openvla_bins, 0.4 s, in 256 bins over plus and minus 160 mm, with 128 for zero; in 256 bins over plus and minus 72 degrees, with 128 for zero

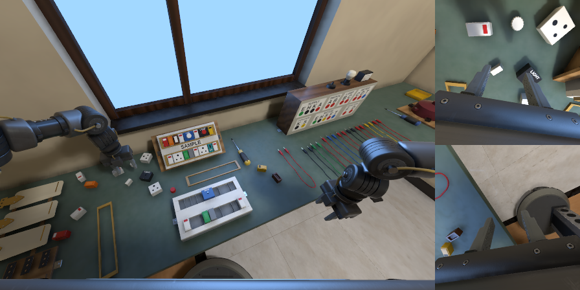R 386 234 576, 0 67 74, 11 74 -67, 50. L -422 108 739, 1 67 74, 92 -29 25, 60. Base. Head 0 48. Camera 706, 0 -67 -74

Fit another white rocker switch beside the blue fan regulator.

128 128 128 128 128 128 115 75 128 150 127 114 113 139 128 128 128 128 128
